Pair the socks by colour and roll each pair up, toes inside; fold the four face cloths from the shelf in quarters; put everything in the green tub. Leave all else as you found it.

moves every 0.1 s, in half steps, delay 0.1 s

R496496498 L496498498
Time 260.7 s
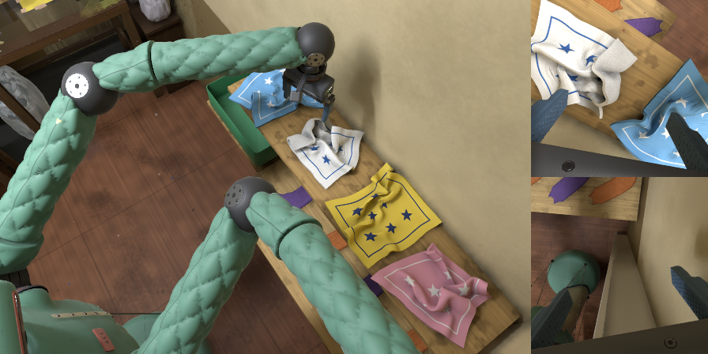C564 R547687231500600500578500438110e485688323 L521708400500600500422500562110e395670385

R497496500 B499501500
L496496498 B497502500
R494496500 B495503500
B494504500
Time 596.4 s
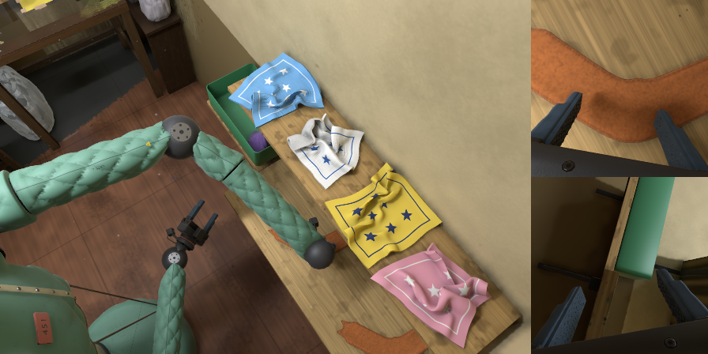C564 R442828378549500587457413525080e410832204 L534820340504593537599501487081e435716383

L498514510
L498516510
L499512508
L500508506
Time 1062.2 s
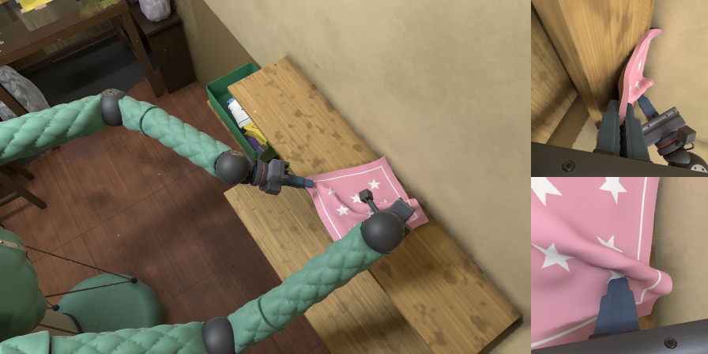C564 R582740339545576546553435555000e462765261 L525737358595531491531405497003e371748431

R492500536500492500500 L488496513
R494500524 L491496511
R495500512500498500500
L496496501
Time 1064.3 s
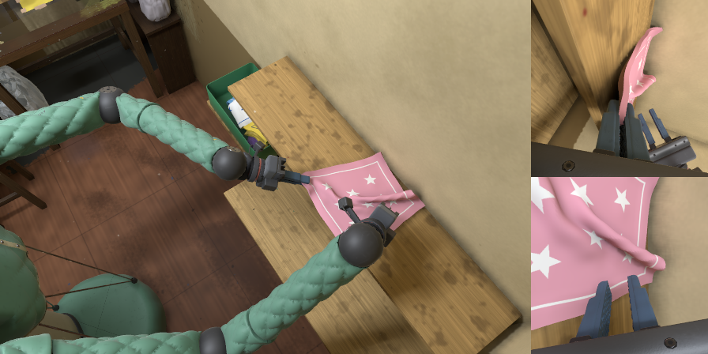C564 R568730332548569554546427551020e458773254 L523737361595531491531405497003e368748434

R448492455511500491500e467548473
R448492458511500491500e467546473
R451492458509502489497e467542473
R453492461509502489500e466538476
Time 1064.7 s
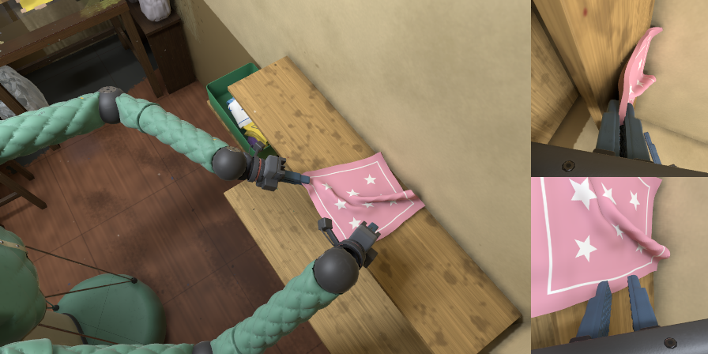C564 R558729323553561559541421545020e451784247 L523737361595531491531405497003e368748434

R456492464511502491500e467536481
R464494470509500492503e471532485
R470496478509500492509
R474498483509502492500
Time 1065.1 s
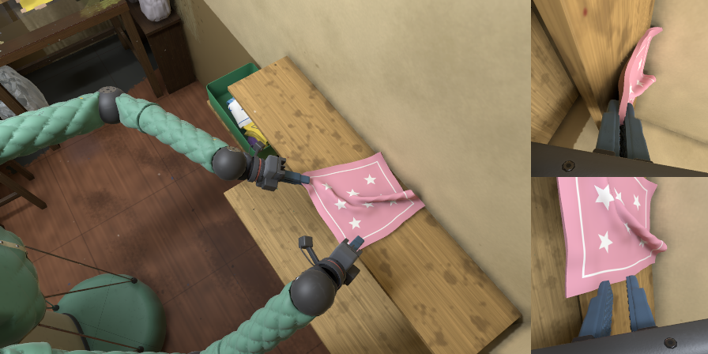C564 R549728314559552562535415538023e442794240 L523737361595531491531405497003e368748434

R476504484511502491506
R477512486509502489500
R480516489509500489507
R482522489511500491500
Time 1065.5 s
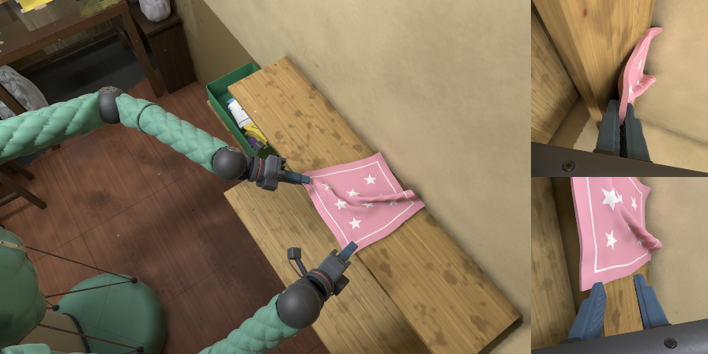C564 R545730311562544565531410532032e436799238 L523737361595531491531405497003e368748434

R484524490509502492506e459534504
R486526493508502493500e461530507
R490522498505500493503e468524506
R494522500503500495500
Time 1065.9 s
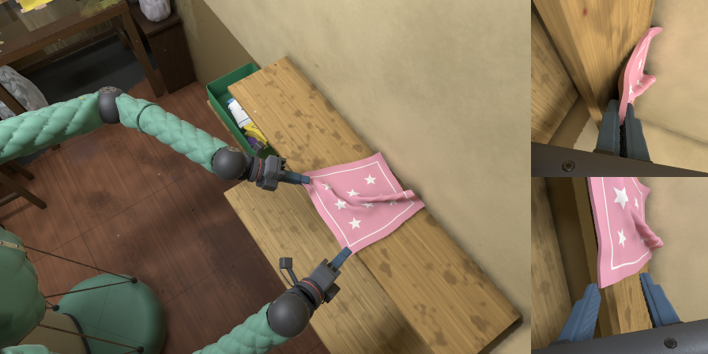C564 R542736309565536567526407526045e427807237 L523737361595531491531405497003e368748434

R497518503505500496504
R498520504505500496500
R501518504503500497503
R501514504
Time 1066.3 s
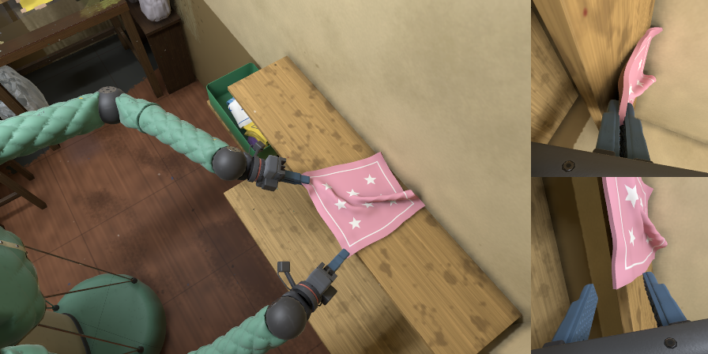C564 R542741310566532568522405523055e421811237 L523737361595531491531405497003e368748434

R501508507502500499500
R504502510
R508498512
R514498517e514492522
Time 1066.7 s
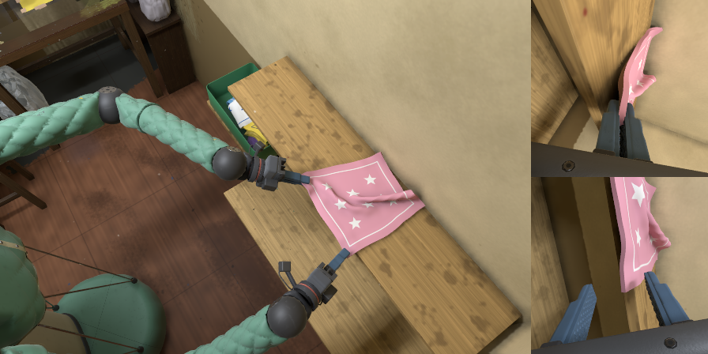C564 R543744311566531568522405522055e421811238 L523737361595531491531405497003e368748434

R517498520e515490527
R517496523
R517494523
R512496516
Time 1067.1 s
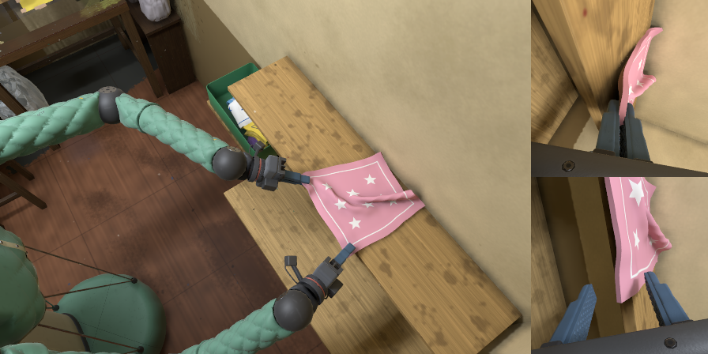C564 R547744315566531568522405522055e423810241 L523737361595531491531405497003e368748434

R506496510
R502496506
hold
hold
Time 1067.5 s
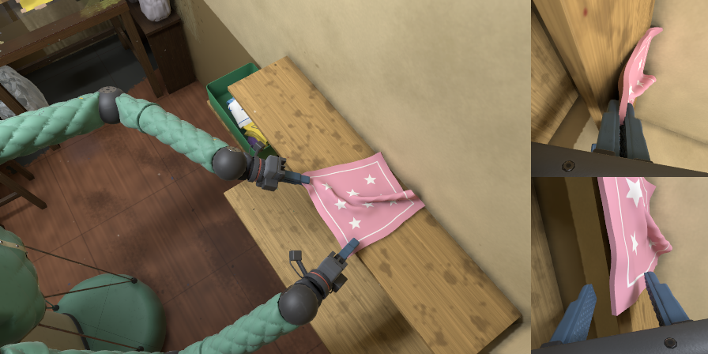C564 R549744317566531568522405522055e424808243 L523737361595531491531405497003e368748434

hold
R497494500500500500494
R494492500500500500487
R494490500
R494490500499500498494
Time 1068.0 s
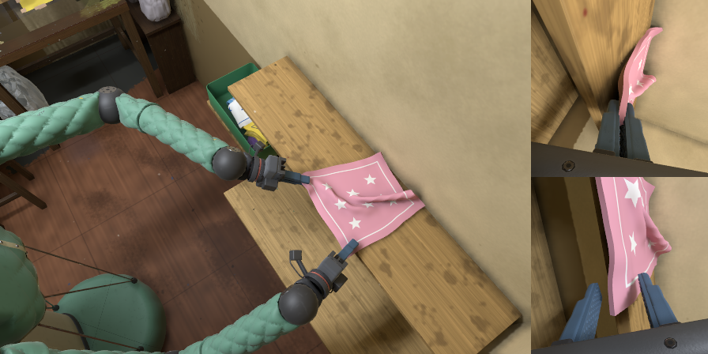C564 R549743317566531568522405522042e425808243 L523737361595531491531405497003e368748434

R494490500
R493492498500500500493
R493492498
R495492497500500500494
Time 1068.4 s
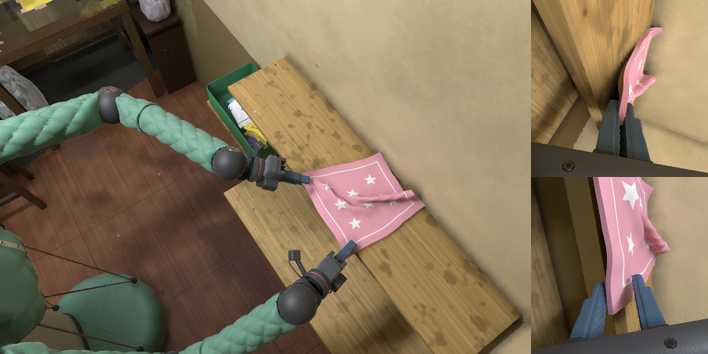C564 R549742317566531568522405522029e425808242 L523737361595531491531405497003e368748434

hold
R496494498500500500493
R493494498
hold
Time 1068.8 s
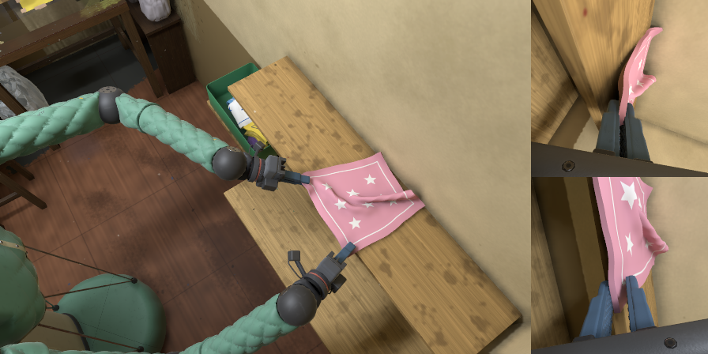C564 R548742316566531568522405522016e425808242 L523737361595531491531405497003e368748434

R496494498
R497494500500500500494e503498513
hold
R496496501
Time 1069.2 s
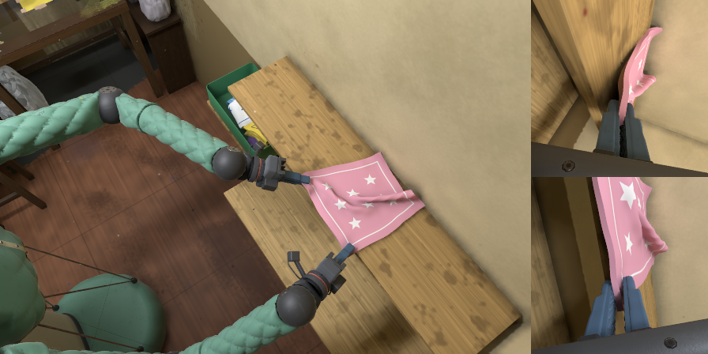C564 R548742316566531568522405522010e425808242 L523737361595531491531405497003e368748434

hold
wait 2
R497496500500500500495
R497496500500500500495
hold
